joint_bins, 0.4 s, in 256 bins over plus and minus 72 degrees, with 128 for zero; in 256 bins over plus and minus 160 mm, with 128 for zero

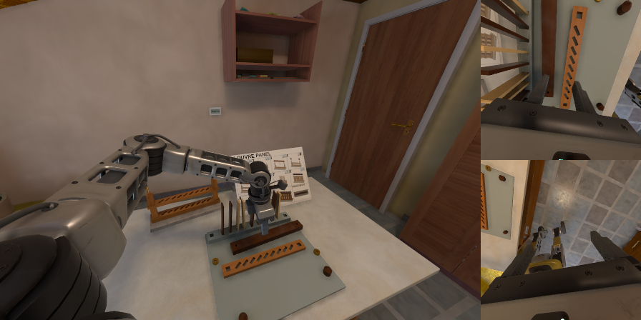R joints 123 58 -87 119 -59 107 -113, 320 -220 411, 0 0 -100, 0 -100 0, 110. L joints 93 54 -108 100 -95 68 8, 475 256 149, 13 -5 -99, -62 -78 -4, 47. Torso joints 476. Base. Head 39 25. Camera 112 58 583, 70 57 -42, 63 -78 0

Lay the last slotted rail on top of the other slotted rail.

128 128 128 128 128 128 128 255 113 120 123 123 116 110 146 108 128 128 128 128 128 128
